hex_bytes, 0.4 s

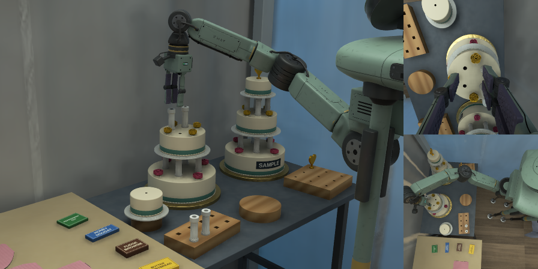R -75 389 1630, -5 100 -1, -60 -2 80, 39. Base. Camera 727, 1 30 96, 100 -2 0

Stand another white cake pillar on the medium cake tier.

96C3D79B280D7E0804ADC800800800
